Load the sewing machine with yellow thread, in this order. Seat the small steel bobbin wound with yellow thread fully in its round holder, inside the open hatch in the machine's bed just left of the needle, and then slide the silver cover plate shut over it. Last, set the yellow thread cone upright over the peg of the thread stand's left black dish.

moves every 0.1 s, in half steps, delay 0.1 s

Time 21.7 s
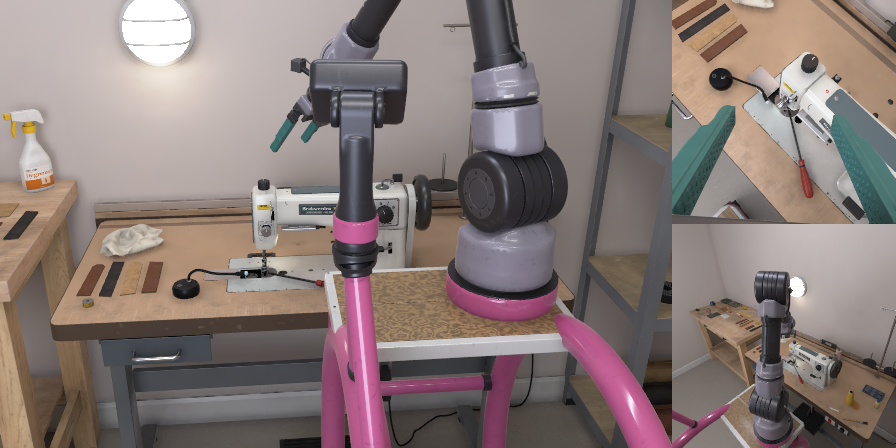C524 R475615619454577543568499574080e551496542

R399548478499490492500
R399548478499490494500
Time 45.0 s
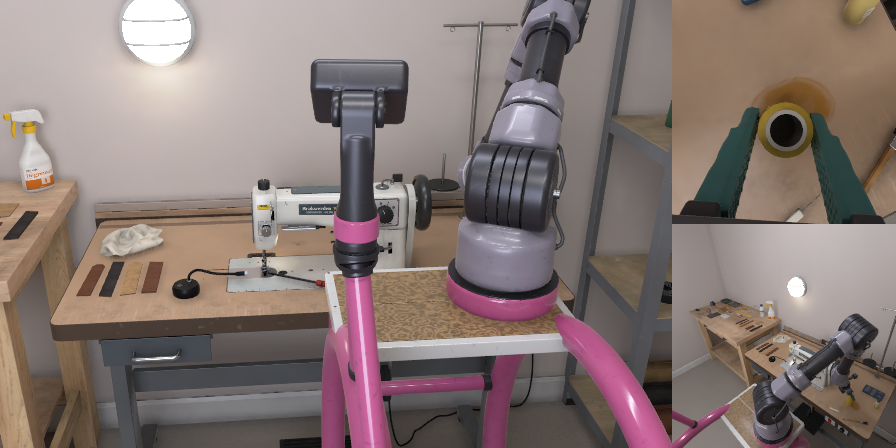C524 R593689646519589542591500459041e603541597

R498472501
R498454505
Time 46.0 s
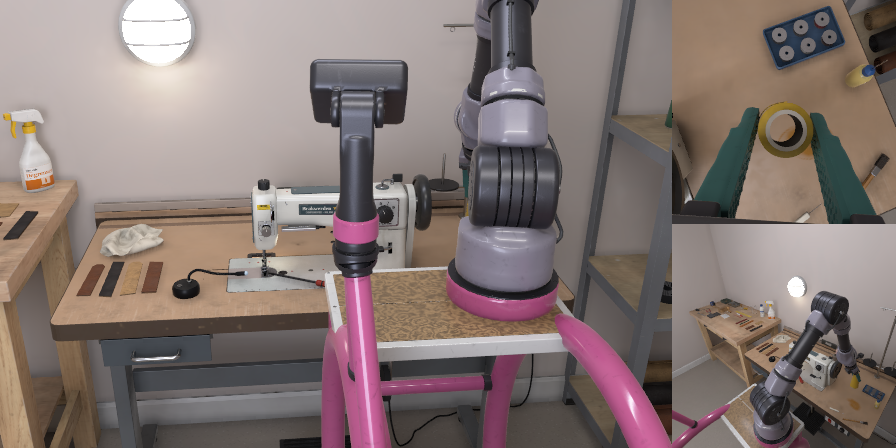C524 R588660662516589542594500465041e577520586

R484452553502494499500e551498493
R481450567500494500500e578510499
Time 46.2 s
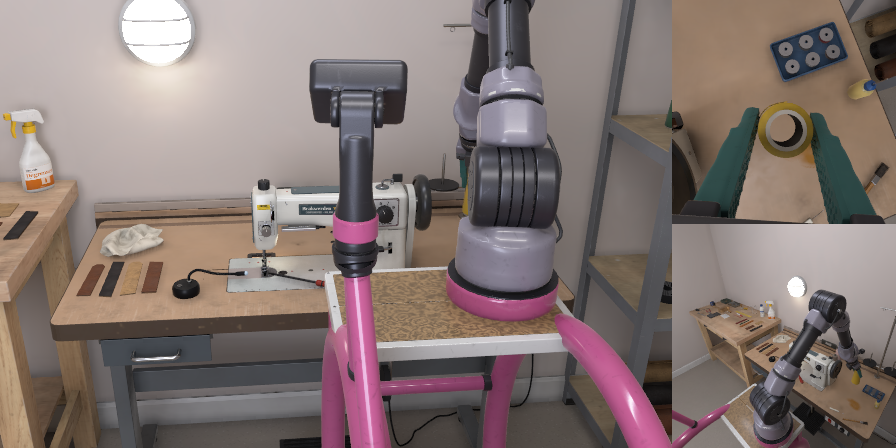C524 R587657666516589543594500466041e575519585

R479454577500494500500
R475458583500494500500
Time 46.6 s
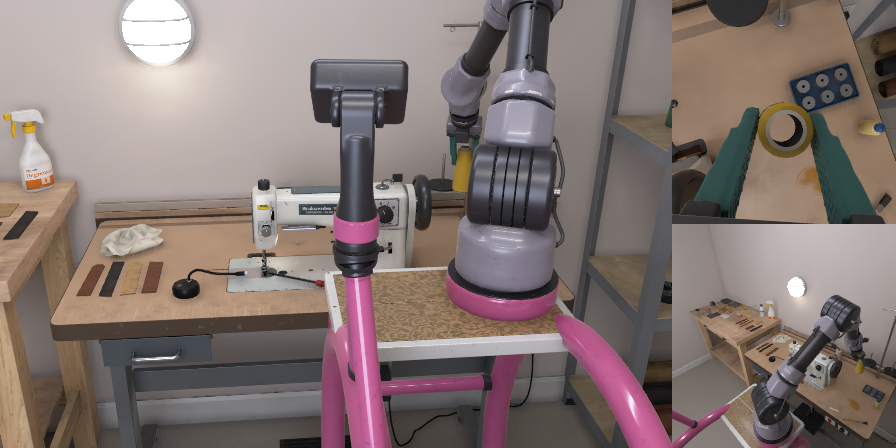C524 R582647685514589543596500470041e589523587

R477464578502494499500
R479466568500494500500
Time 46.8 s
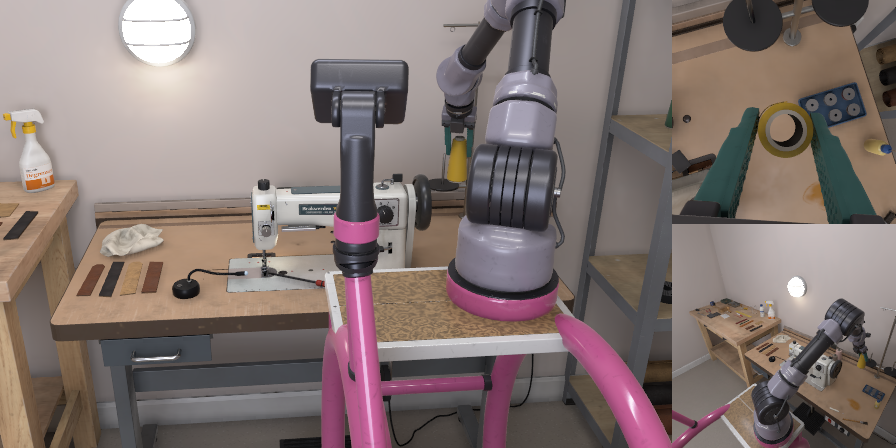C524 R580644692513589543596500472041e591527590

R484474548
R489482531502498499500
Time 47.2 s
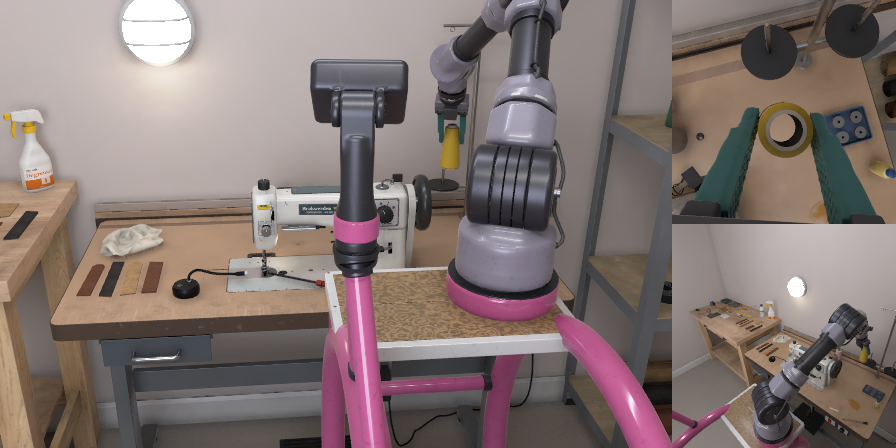C524 R577639704512589544597500475041e592533595

hold
hold
R498492512
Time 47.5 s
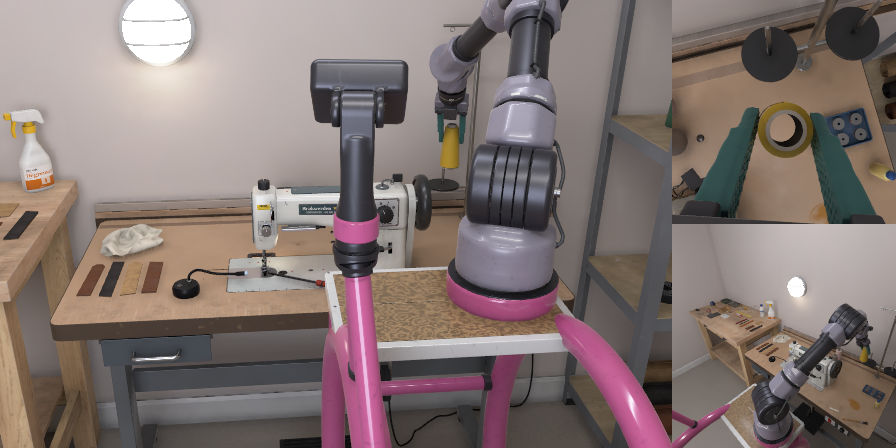C524 R577639704512589544597500475041e592533595

R498488531
R501484556
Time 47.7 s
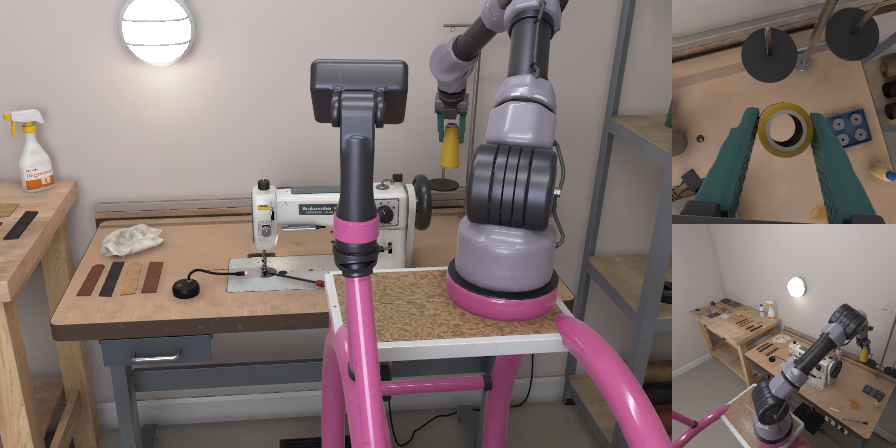C524 R577639705512589544597500475041e592534596

R501482574
R500484581
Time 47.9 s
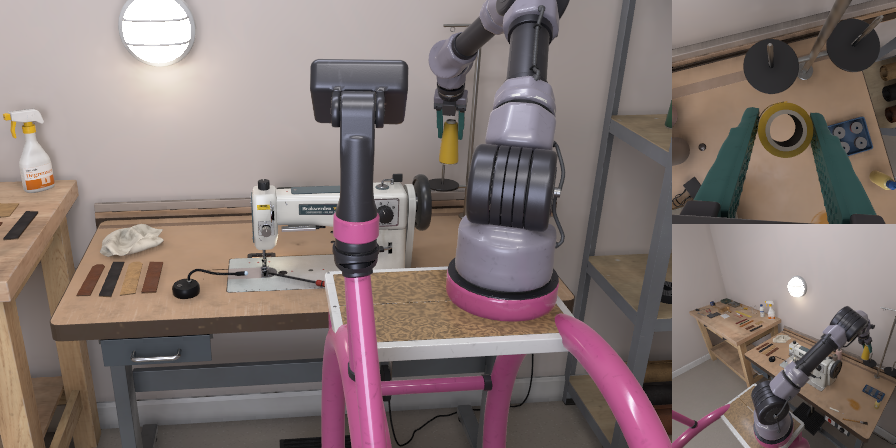C524 R577638709512589544597500475041e592538599

R499486577
R501492567
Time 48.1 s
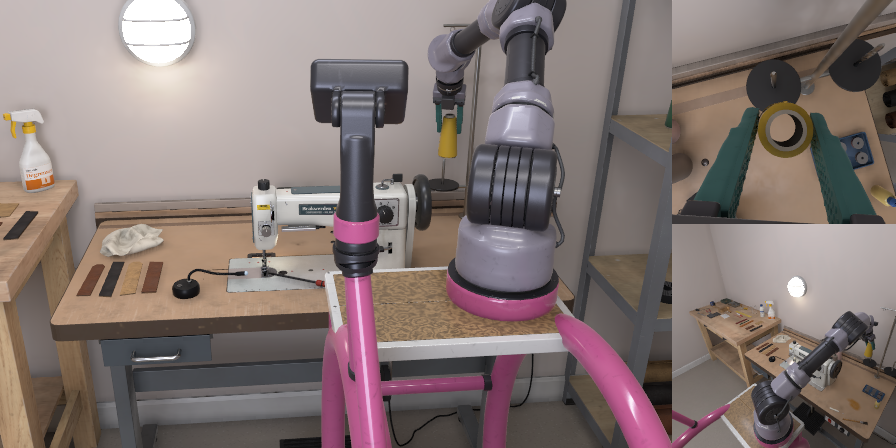C524 R577636720511589543597500475041e591545604

R501498558e489574535
R501508543e497568528
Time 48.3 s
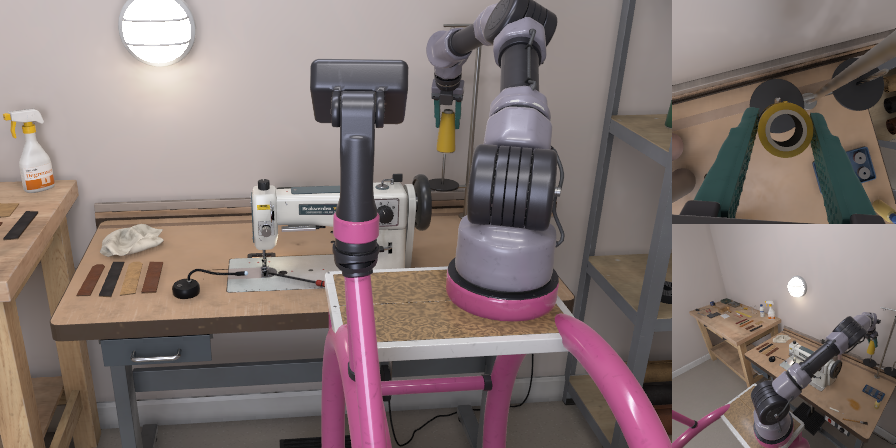C524 R577635726511589543597500475041e589553608

R501518528
R498526512
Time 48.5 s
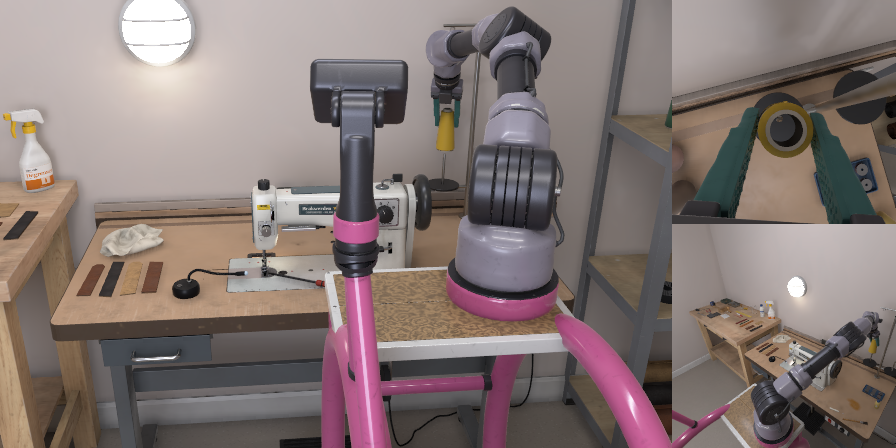C524 R578637733511589543597500475041e589561612

R496534502
R499546498
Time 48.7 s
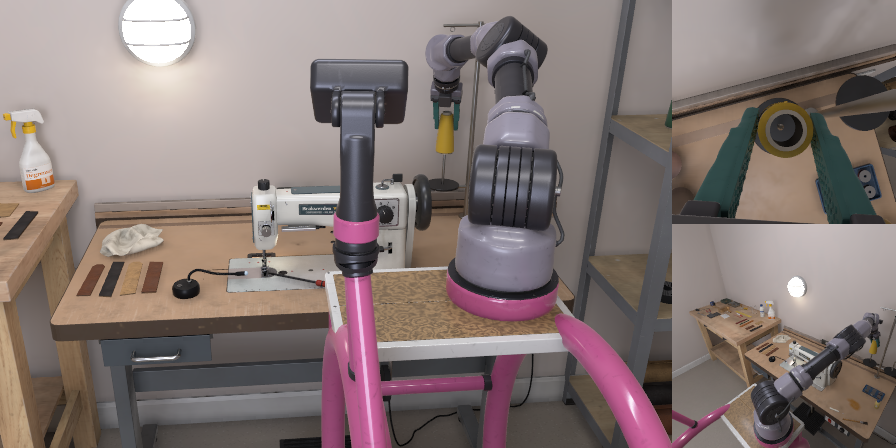C524 R578640735512589544597500475041e588565613

R499554498
R498562496
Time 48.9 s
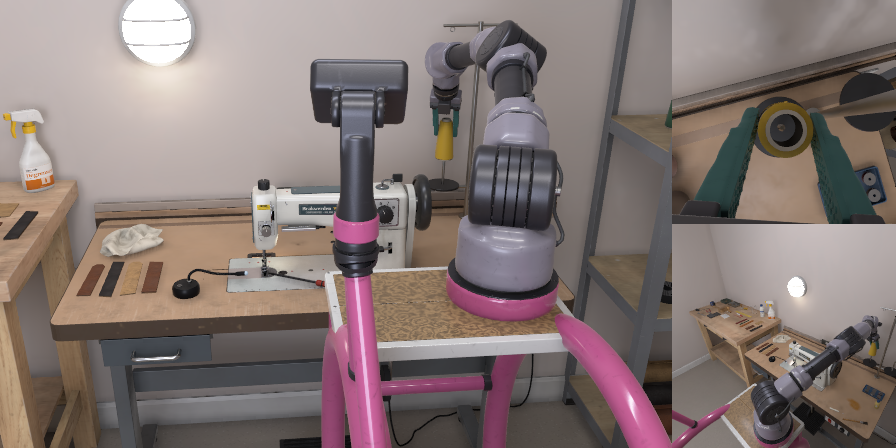C524 R578645735512589544597500475041e588567614

R497562497
R499552498
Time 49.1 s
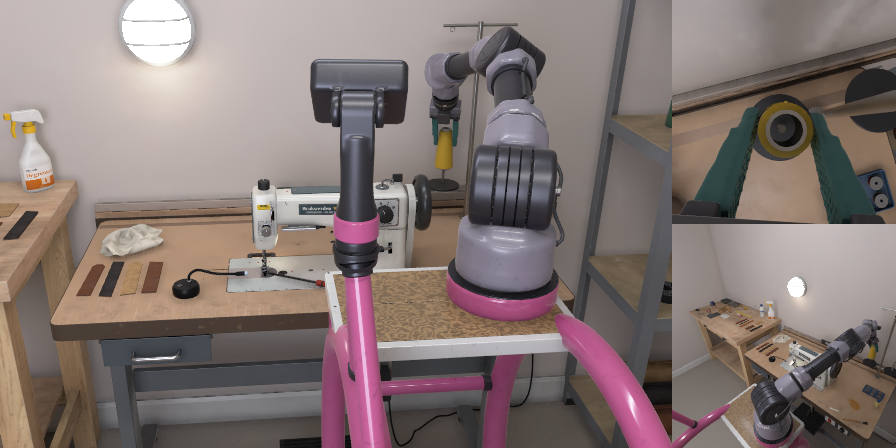C524 R578650735512589544597500475041e588571615

R499540498
R499522498
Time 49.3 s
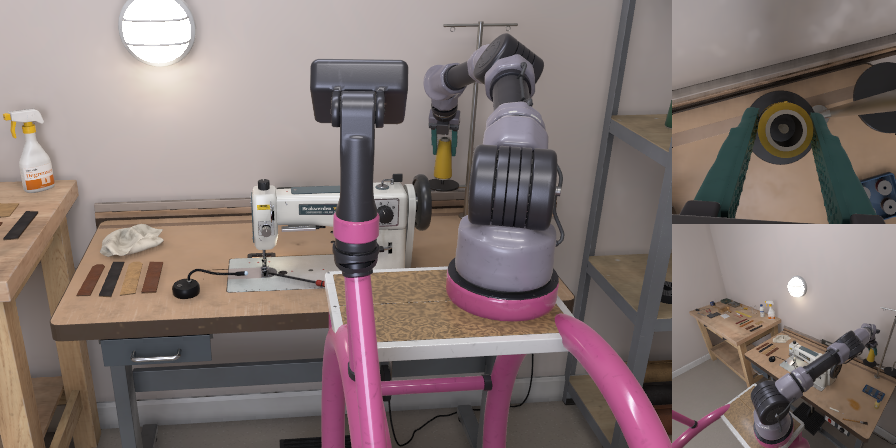C524 R578658735512589544597500475041e588574616

R498510496
R498500496
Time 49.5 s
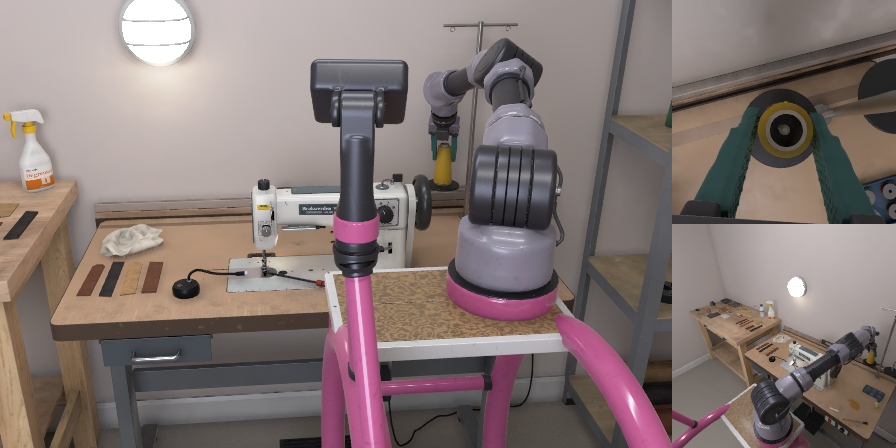C524 R578662735512589544597500475041e588576616

hold
hold
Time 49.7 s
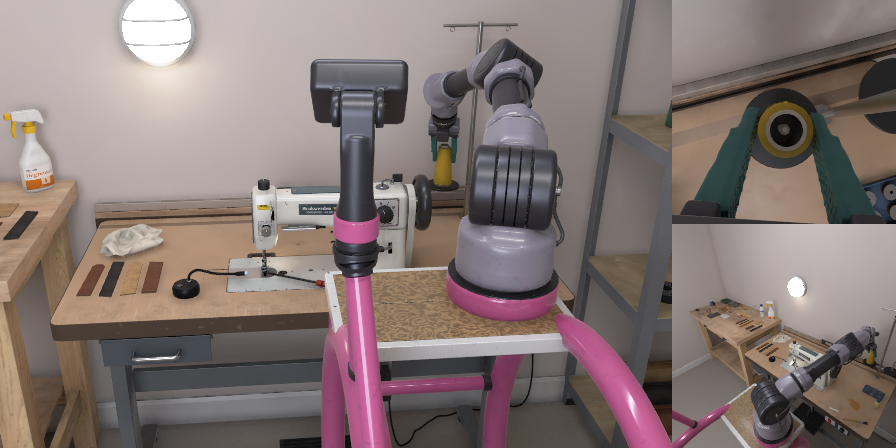C524 R578663735512589544597500475041e588576616

R499500498500500500519
hold
hold
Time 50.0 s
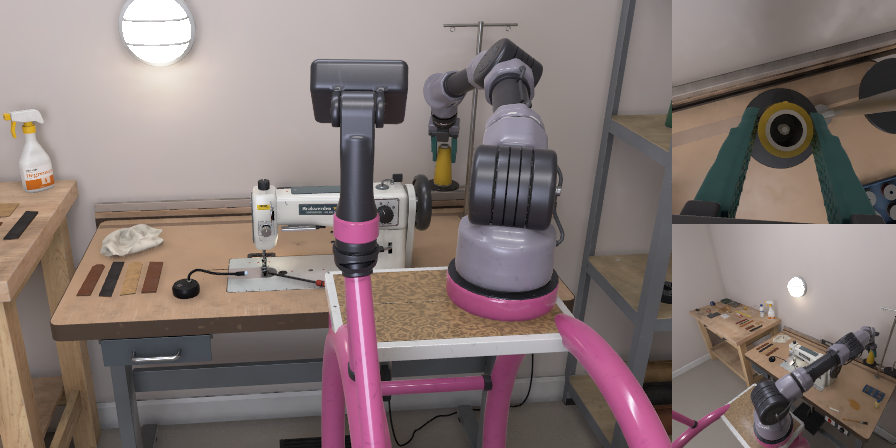C524 R578663735512589544597500475041e588576616

hold
hold
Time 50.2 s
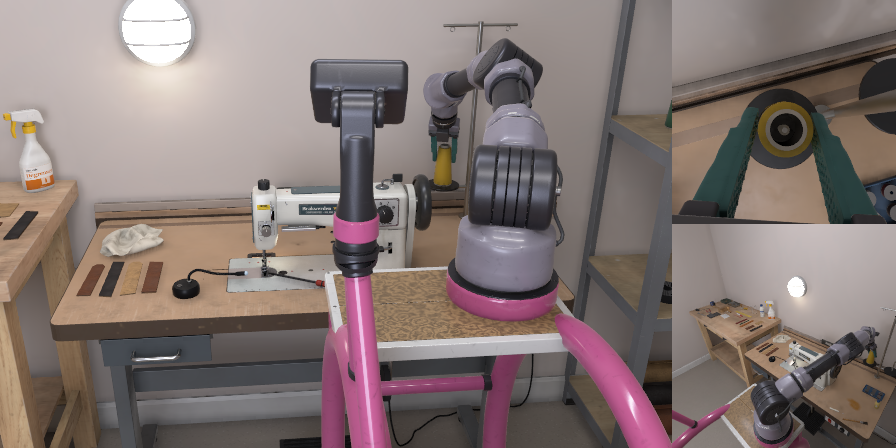C524 R578663735512589544597500475042e588576616

hold
R498490494
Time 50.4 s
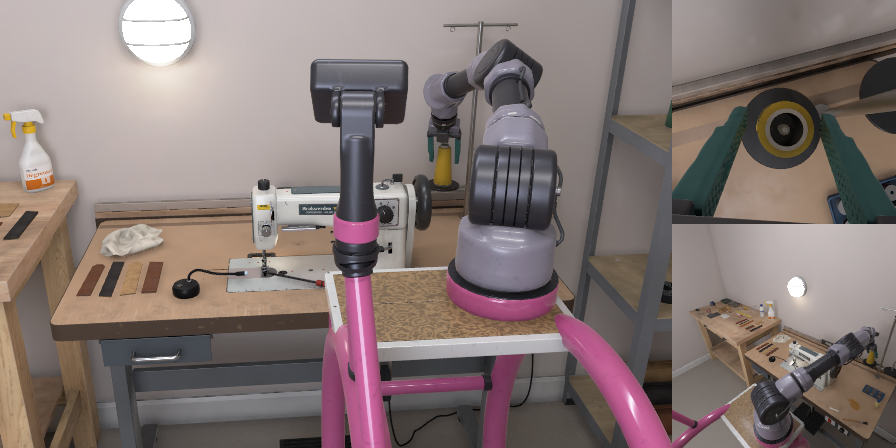C524 R578663735512589544597500475060e588576616

R496482491
R495468485
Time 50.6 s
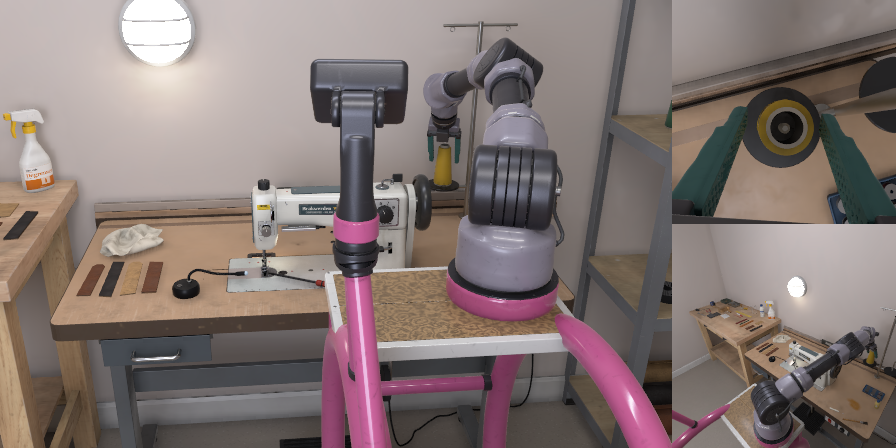C524 R578662735512589544597500475060e588575616

R493456475
R490442461500500500507
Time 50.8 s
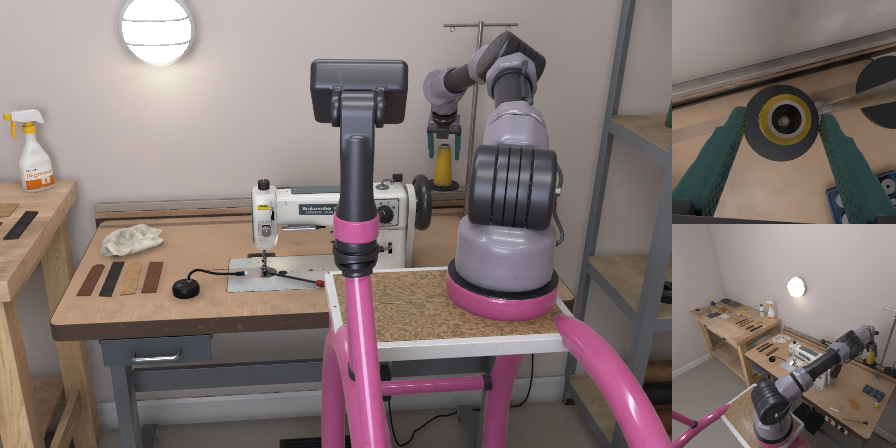C524 R577660734512589544597500475060e589572615

R483440446
R482442434500500500518
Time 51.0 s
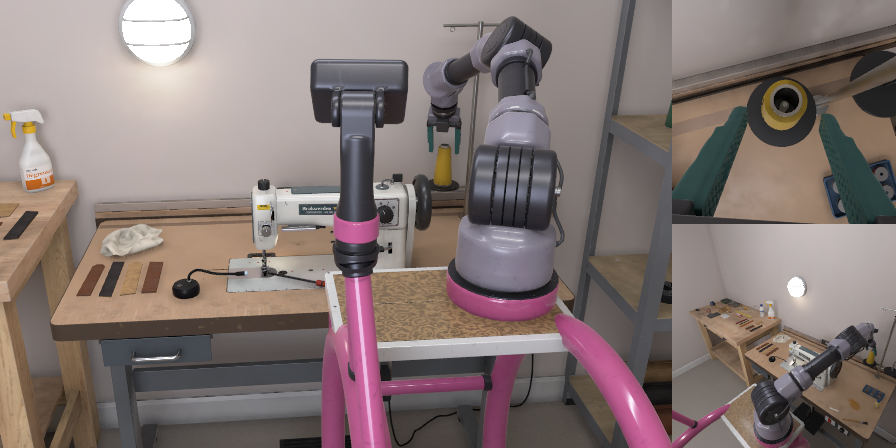C524 R576653728512589544597500475060e590564613

R480446424
R480456430498500501506
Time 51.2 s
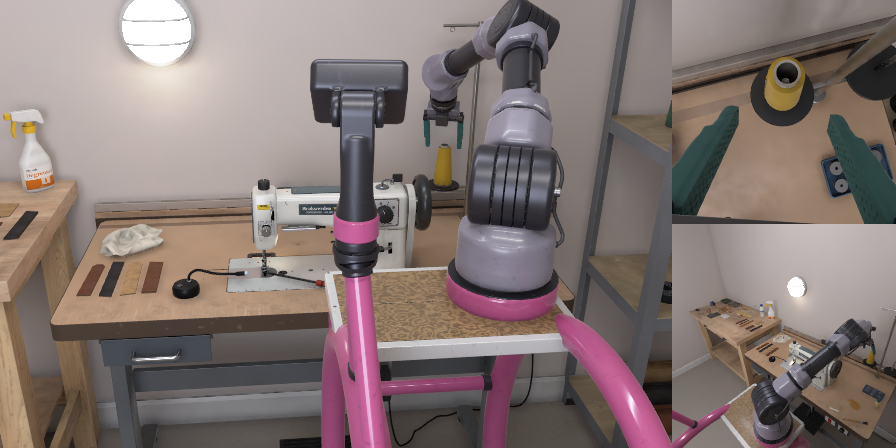C524 R574647721512589545597500475078e592554608

R487468449
R492484471
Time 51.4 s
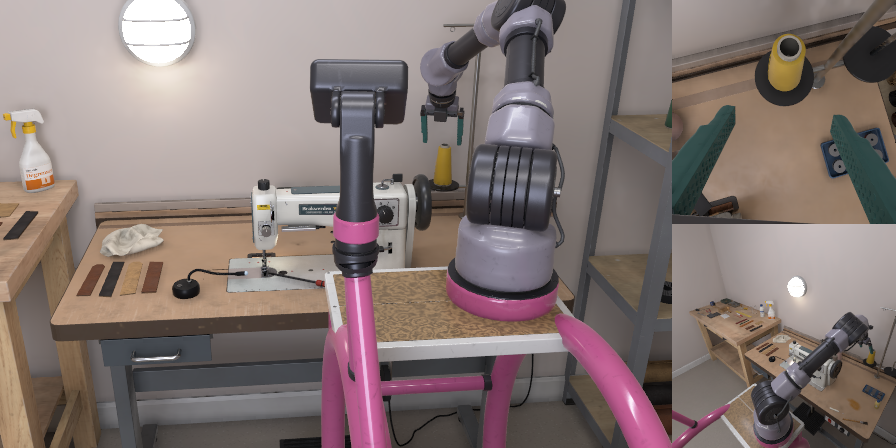C524 R572643714511589544597500475080e592545603

R494490487
hold
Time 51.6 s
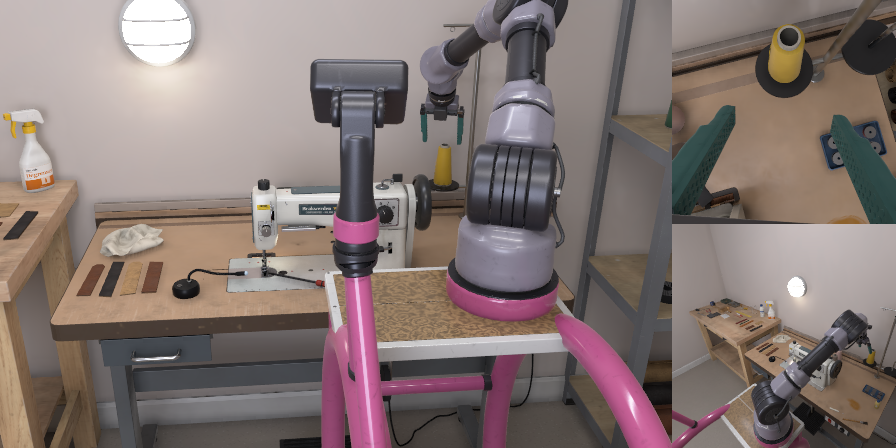C524 R572641712511589544597500475080e592541601

hold
hold
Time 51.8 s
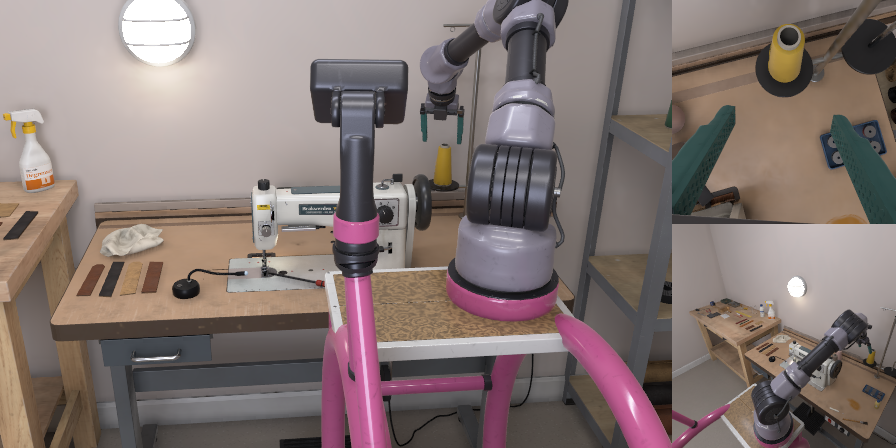C524 R572641712511589544597500475080e592541601

hold
hold
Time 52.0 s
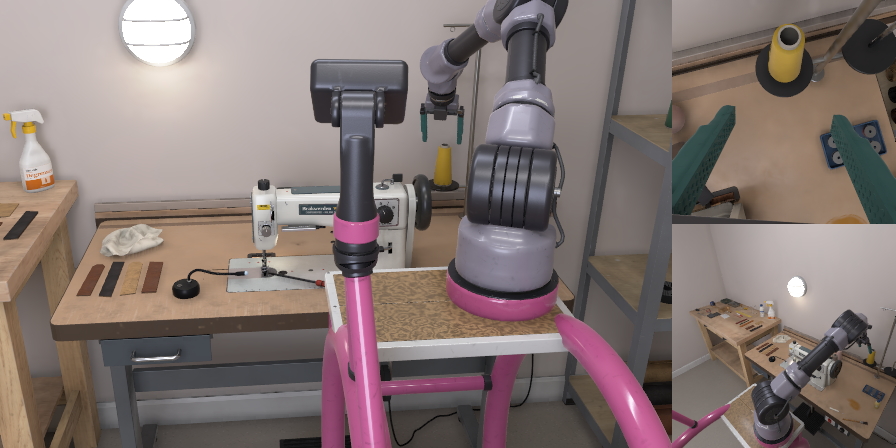C524 R572641712511589544597500475080e592541601

hold
hold
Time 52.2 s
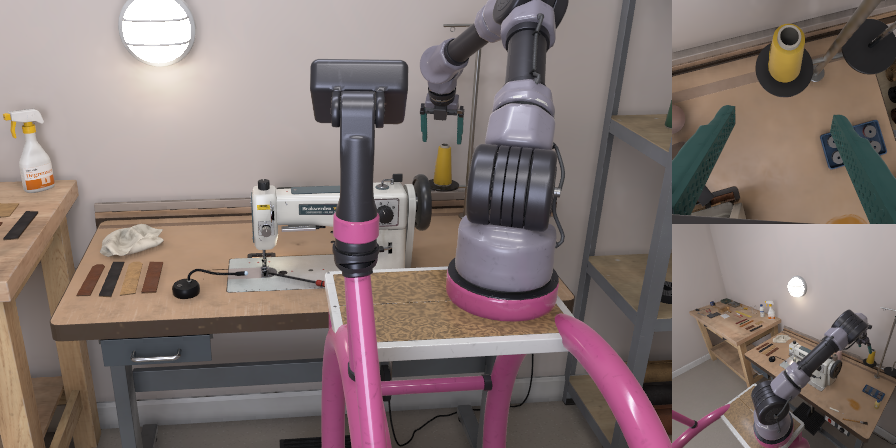C524 R572641712511589544597500475080e592541601

hold
hold
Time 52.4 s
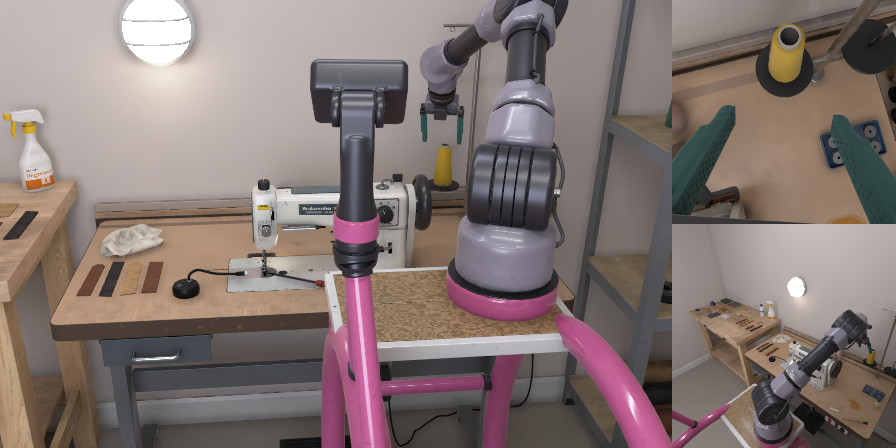C524 R572641712511589544597500475080e592541601

done
